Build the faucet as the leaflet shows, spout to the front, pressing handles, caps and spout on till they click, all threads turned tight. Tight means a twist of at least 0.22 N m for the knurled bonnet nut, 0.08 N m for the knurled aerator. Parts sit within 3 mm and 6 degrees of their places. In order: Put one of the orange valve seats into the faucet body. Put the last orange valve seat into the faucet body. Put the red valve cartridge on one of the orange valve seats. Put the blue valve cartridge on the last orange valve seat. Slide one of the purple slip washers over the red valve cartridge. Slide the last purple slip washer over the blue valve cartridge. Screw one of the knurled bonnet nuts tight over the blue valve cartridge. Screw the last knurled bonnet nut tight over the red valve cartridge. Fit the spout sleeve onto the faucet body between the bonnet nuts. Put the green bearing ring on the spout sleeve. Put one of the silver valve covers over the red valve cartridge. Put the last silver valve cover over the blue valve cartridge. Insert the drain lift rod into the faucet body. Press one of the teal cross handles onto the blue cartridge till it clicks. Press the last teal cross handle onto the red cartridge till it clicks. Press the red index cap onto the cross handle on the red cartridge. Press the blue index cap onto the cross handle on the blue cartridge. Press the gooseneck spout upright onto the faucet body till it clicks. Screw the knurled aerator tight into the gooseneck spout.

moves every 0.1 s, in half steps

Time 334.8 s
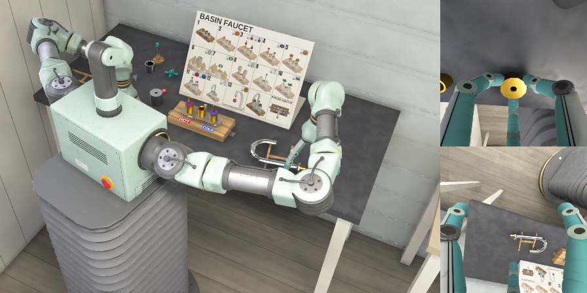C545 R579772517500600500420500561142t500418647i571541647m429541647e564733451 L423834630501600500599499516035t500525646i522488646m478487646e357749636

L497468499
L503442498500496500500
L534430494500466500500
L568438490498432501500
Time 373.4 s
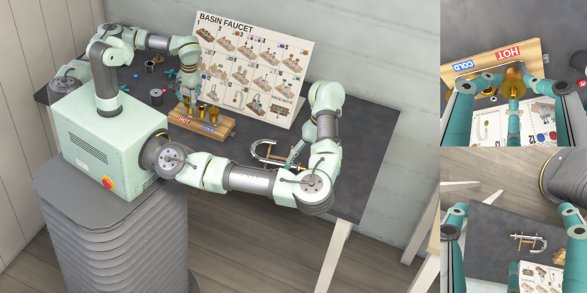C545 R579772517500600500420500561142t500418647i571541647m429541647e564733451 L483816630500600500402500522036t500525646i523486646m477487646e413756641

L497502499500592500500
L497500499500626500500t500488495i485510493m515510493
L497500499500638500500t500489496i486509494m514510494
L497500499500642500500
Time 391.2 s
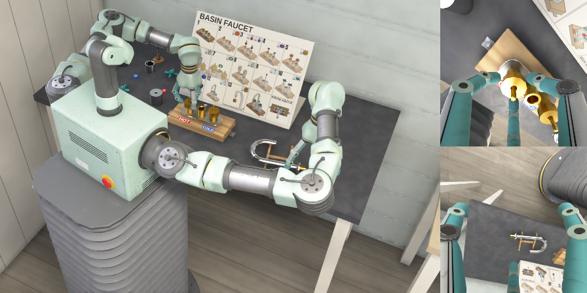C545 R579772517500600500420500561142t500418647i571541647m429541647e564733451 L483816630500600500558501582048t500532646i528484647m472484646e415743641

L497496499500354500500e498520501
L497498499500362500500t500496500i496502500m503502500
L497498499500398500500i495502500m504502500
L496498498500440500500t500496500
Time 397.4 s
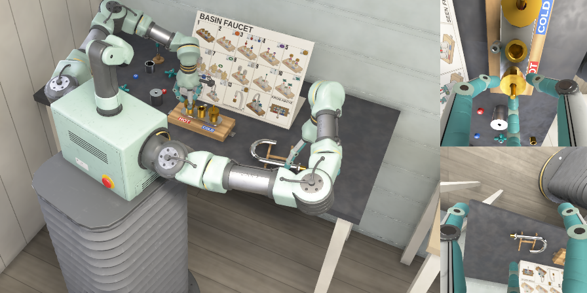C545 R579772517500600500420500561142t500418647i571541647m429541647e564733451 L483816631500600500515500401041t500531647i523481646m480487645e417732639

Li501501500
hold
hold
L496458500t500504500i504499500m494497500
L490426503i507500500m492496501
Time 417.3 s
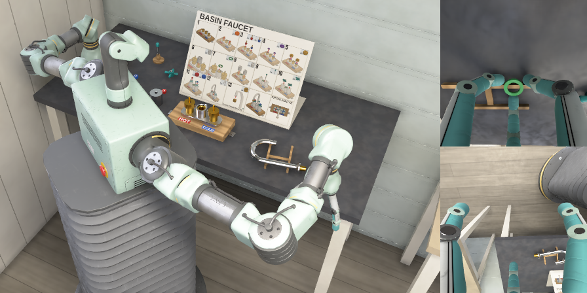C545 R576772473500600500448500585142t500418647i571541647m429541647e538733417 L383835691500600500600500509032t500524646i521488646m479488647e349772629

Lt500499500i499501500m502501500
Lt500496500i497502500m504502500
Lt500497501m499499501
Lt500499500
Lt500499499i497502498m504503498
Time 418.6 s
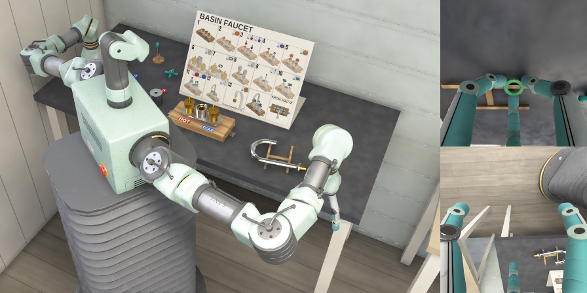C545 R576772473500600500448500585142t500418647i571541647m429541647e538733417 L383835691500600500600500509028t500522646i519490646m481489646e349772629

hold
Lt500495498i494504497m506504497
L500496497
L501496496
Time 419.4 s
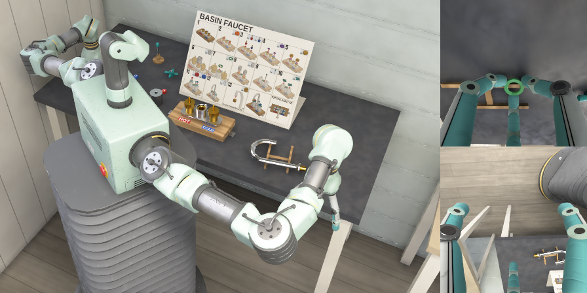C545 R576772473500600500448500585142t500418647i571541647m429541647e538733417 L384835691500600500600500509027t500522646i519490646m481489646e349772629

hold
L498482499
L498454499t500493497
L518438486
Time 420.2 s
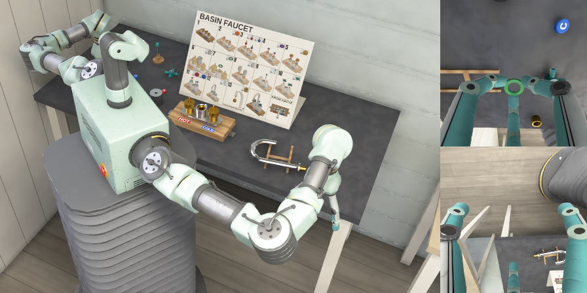C545 R576772473500600500448500585142t500418647i571541647m429541647e538733417 L399824682499600501600501509027t500522646i519490646m481489646e349768631

L627466422498502499500
L627464422e539464551
L627464422e552454561
L627464422e565442569
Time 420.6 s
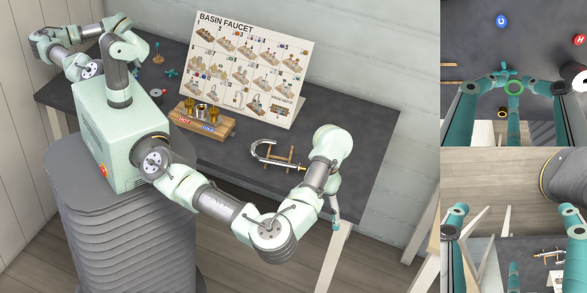C545 R576772473500600500448500585142t500418647i571541647m429541647e538733417 L421818668499600501600501508027t500522646i519490646m481489646e356763639

L626466420e582432574
L627466422
L627466422498502499500
L627466422
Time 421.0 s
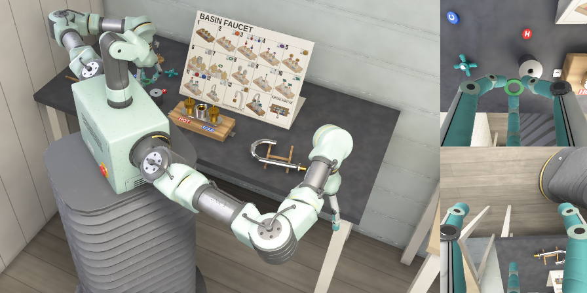C545 R576772473500600500448500585142t500418647i571541647m429541647e538733417 L443812655499600501600501507027t500522646i519490646m481489646e371751652

L627464422
L627464422
L626466420
L627466422
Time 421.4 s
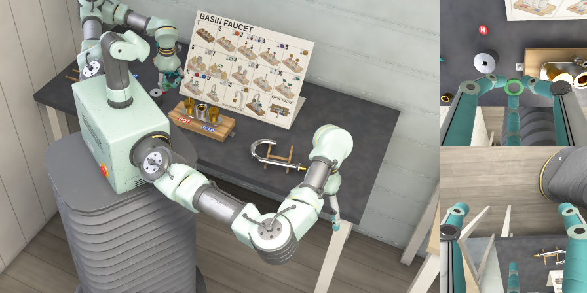C545 R576772473500600500448500585142t500418647i571541647m429541647e538733417 L465807642499600500600501507027t500522646i519490646m481489646e396738661

L627466422
L627472422498502499500e664458501
L627486422e663468490
L606508433
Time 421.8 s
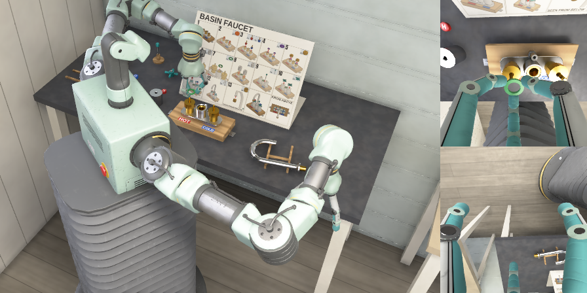C545 R576772473500600500448500585142t500418647i571541647m429541647e538733417 L488803629499600500600501506027t500522646i519490646m481489646e424731662

L573530453
L537536476
L513526490
L501510498
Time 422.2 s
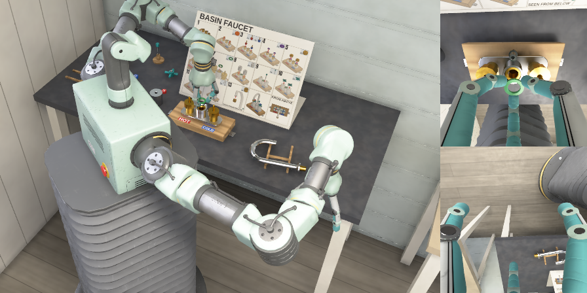C545 R576772473500600500448500585142t500418647i571541647m429541647e538733417 L495809624499600500600501506027t500522646i519490646m481489646e437732660

hold
hold
hold
hold
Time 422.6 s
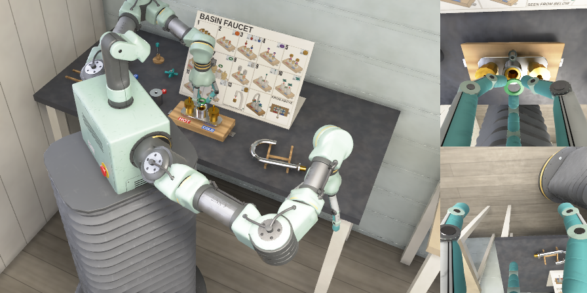C545 R576772473500600500448500585142t500418647i571541647m429541647e538733417 L495809624500600500600501506027t500522646i519490646m481489646e437733660

hold
L495498503
hold
hold
Li493505497m507506497
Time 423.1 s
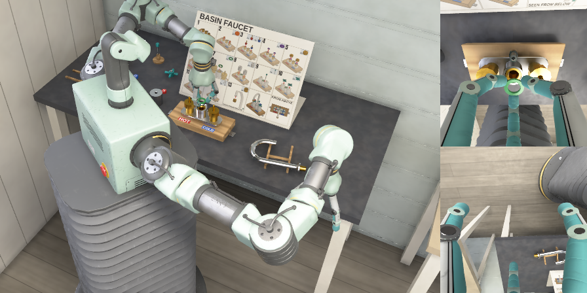C545 R576772473500600500448500585142t500418647i571541647m429541647e538733417 L495809625500600500600501506027t500522646i519490646m481489646e437733661

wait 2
L498506503501500498500
L498514503
L498522503
L498524503
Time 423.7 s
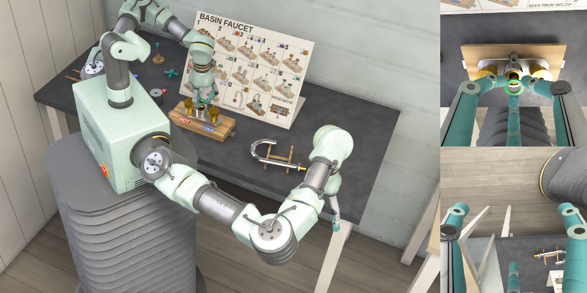C545 R576772473500600500448500585142t500418647i571541647m429541647e538733417 L495811625500600500600500506027t500522646i519491646m481490646e437734661

L497522500
L497516500
L497508500
hold
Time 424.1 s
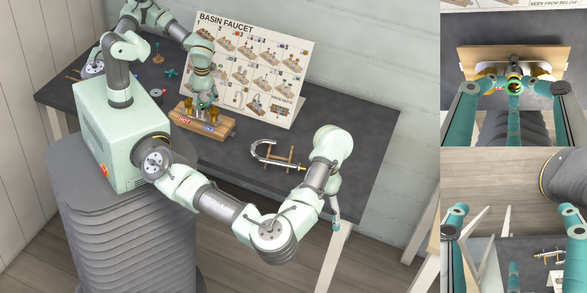C545 R576772473500600500448500585142t500418647i571541647m429541647e538733417 L495814625500600500600500506027t500522646i519491646m481490646e437736661

hold
hold
L497502500
L496506499
L496508499
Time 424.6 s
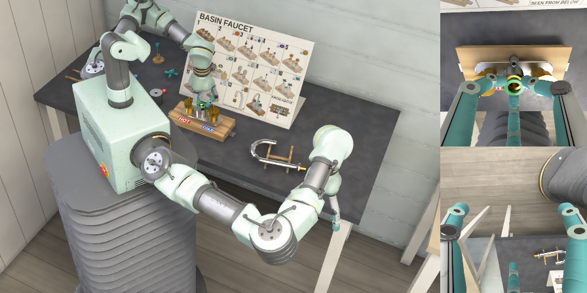C545 R576772473500600500448500585142t500418647i571541647m429541647e538733417 L495815625500600500600500506027t500522646i519491646m481490646e437736661

L496506499t500495498i495503498m505504498
Lt500498499i498501499m502501499
Lt500501500i500499500m499499501
Lt500502500i502499500m497498501
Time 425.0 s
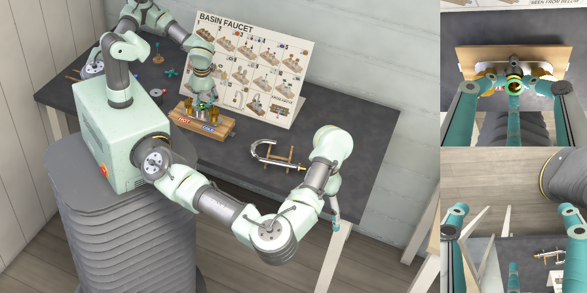C545 R576772473500600500448500585142t500418647i571541647m429541647e538733417 L495815625500600500600500506029t500524646i519490646m481490646e437737661

L496504502t500503500i503498500m496498501
hold
Lm495498501
Lt500499500m495497502
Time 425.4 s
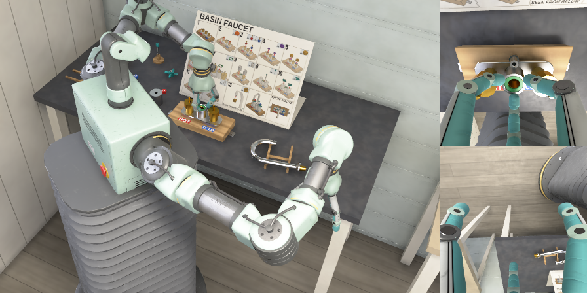C545 R576772473500600500448500585142t500418647i571541647m429541647e538733417 L495815625500600500600500506033t500526646i522489646m480490645e437737661

Lt500499500m494497502
Lm494496502
Lm493496503
Lm493496503
Lm493495503
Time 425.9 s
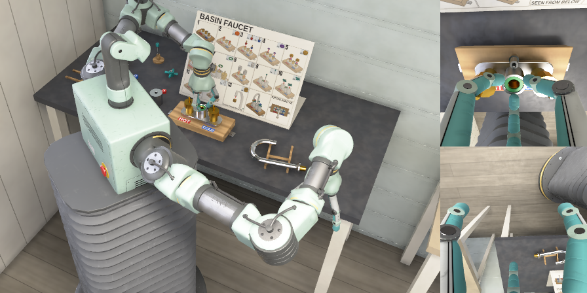C545 R576772473500600500448500585142t500418647i571541647m429541647e538733417 L495815625500600500600500506033t500525646i522489646m479489645e437737661

Lm492495503
Lm492495504
L497480500t500509500i508495501m490494501
L497440500t500516500i513492501m491494499
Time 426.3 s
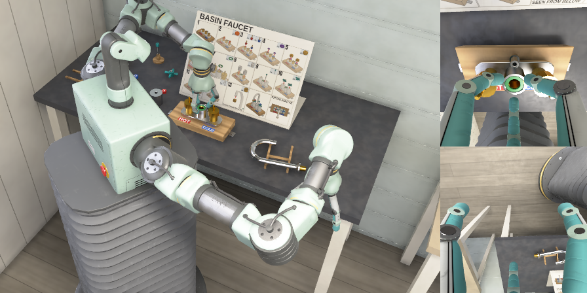C545 R576772473500600500448500585142t500418647i571541647m429541647e538733417 L495814625500600500600500506047t500530646i526486646m469483648e437737661

L480418510t500515500
L448422525t500508500i507495500m497498499
L412454545i503497500
L384488561499498502500
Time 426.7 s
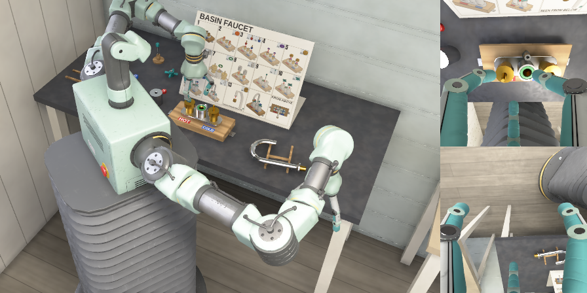C545 R576772473500600500448500585142t500418647i571541647m429541647e538733417 L486803630500600500600500506065t500541646i535480647m465480647e427731662

L370514569i501499500
L366528571500498500500
L366532571500498500500
L366534571
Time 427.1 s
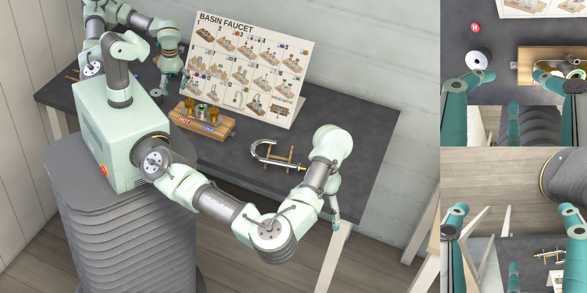C545 R576772473500600500448500585142t500418647i571541647m429541647e538733417 L463808642500600500600500507066t500541646i535480646m465480647e399738662

L380530563
L403524549502498501500
L434514532
L466506517
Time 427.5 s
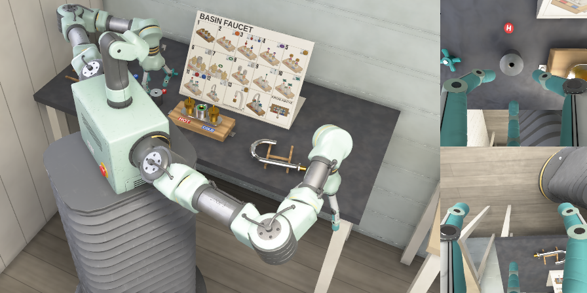C545 R576772473500600500448500585142t500418647i571541647m429541647e538733417 L447812651500600500600500508066t500541646i535480646m465480647e378747655

hold
hold
hold
hold
hold
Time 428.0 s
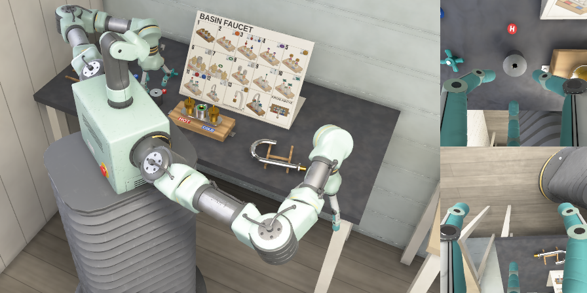C545 R576772473500600500448500585142t500418647i571541647m429541647e538733417 L447812651500600500600500508066t500541646i535480646m465480647e377747655

hold
hold
L500498497
hold
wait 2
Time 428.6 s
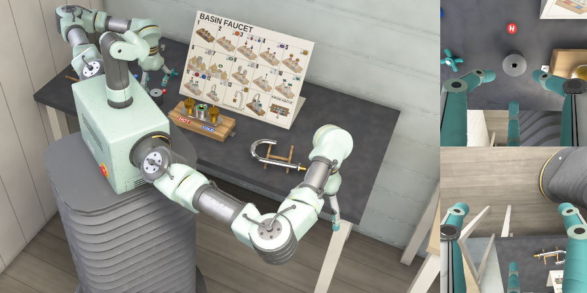C545 R576772473500600500448500585142t500418647i571541647m429541647e538733417 L447812651500600500600500508066t500541646i535480646m465480647e377747655

L504510508
L509526517
L511544521
L509554517498498499500t500496500i497502500m503502500
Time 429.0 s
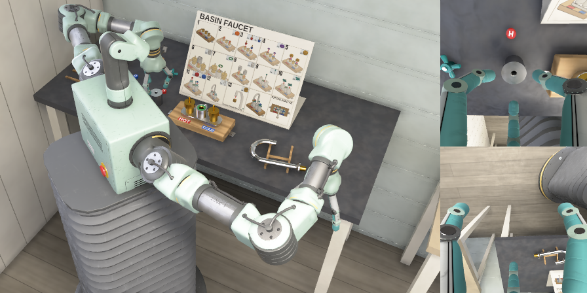C545 R576772473500600500448500585142t500418647i571541647m429541647e538733417 L449817654500600500600500508066t500541646i535480646m465480647e379747656

L504556508t500498500i496502499m504502499
L500550503t500492499i489506498m511506498
L498538499t500499500i498501500m502501500
L498528499t500492499i492505498m509505498
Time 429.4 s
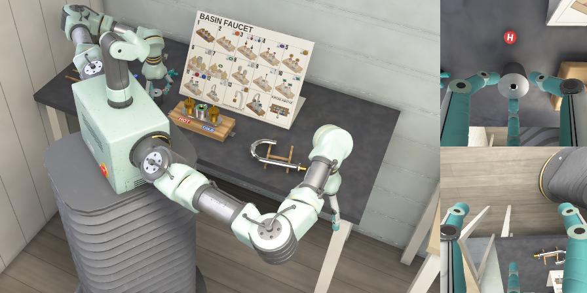C545 R576772473500600500448500585142t500418647i571541647m429541647e538733417 L449826654500600499600500509052t500536646i529483646m472484646e381747657

Lt500501501i504498501m496498501
hold
Li505497502m494496502
Lt500496500i497501500m503502500
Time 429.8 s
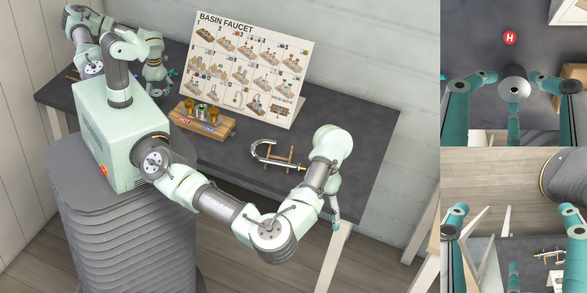C545 R576772473500600500448500585142t500418647i571541647m429541647e538733417 L449827654500600499600500509057t500536647i532482647m468482647e382748657

Li496502500
Lt500495500
Lt500495500i496503500m504502500
Lt500500501i496502500m504502500
Lt500497499i497502499m503502499
Lt500491497i489506496m511507496
Lt500484494i482511492m518511492
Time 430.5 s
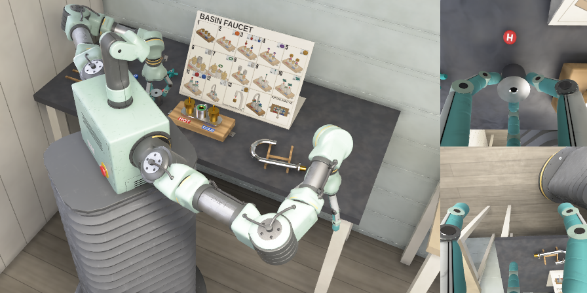C545 R576772473500600500448500585142t500418647i571541647m429541647e538733417 L449827654500600499600500509046t500531647i527484646m474485647e381748657

Lt500483494i480512491m520512491
Lt500484494m520511491
L498498499
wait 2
L497468500
L501438498
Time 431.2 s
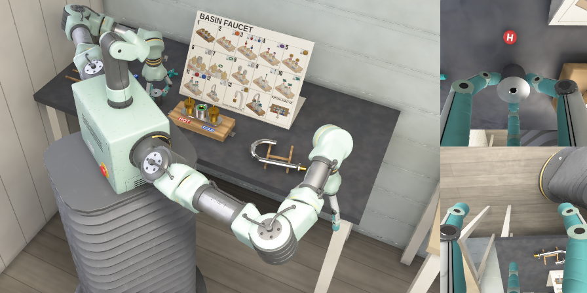C545 R576772473500600500448500585142t500418647i571541647m429541647e538733417 L449827654500600499600500509044t500529646i526485646m474485646e381748657

L517412485500492500500
L538404471500482500500
L561408454500470500500
L581416442499464502500
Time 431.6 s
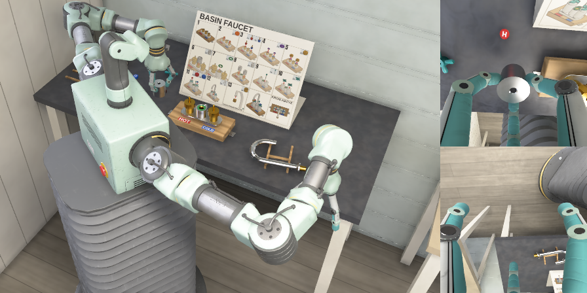C545 R576772473500600500448500585142t500418647i571541647m429541647e538733417 L455812651501600500598499518044t500529646i526485646m474485646e385744658

L592424435499460502500
L598428429499458502500
L598432427500458500500e627446516
L595440430500460500500e629450507
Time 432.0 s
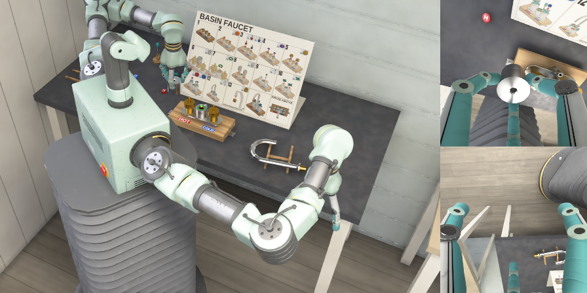C545 R576772473500600500448500585142t500418647i571541647m429541647e538733417 L471799639500600500591500541044t500529646i526485646m474485646e405736662

L580456440500468500500e608460501
L560476456498478499500
L534490473498488499500
hold
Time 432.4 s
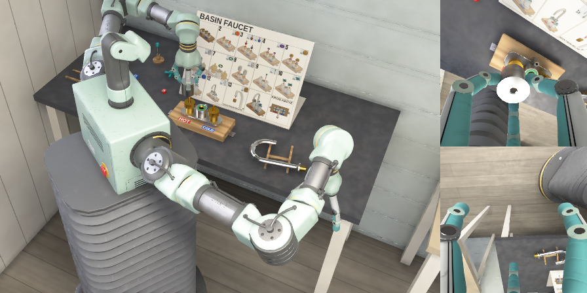C545 R576772473500600500448500585142t500418647i571541647m429541647e538733417 L483794631500600500584500554044t500529646i526485646m474485646e420731662

hold
hold
hold
hold
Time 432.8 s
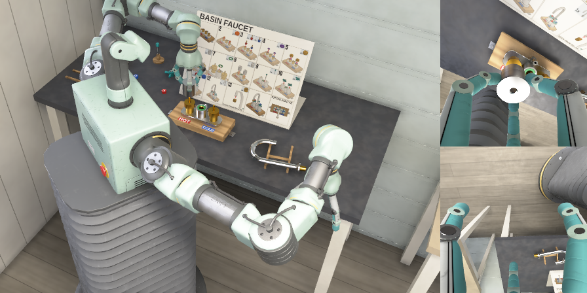C545 R576772473500600500448500585142t500418647i571541647m429541647e538733417 L483794630500600499584500555044t500529646i526485646m474485646e421730662

hold
L499516502
L499534502503500500500i480510491
L499552502
L497556500
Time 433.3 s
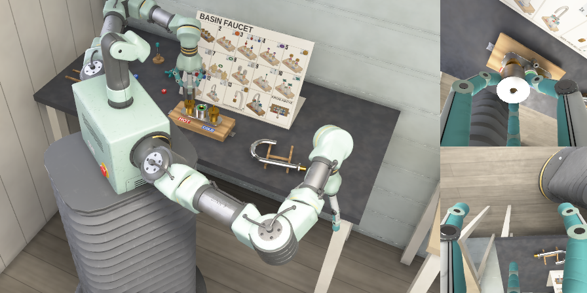C545 R576772473500600500448500585142t500418647i571541647m429541647e538733417 L484799631500600500584500555044t500529646i526484646m474485646e421733663

L497550500
L497536500
L497520500
hold
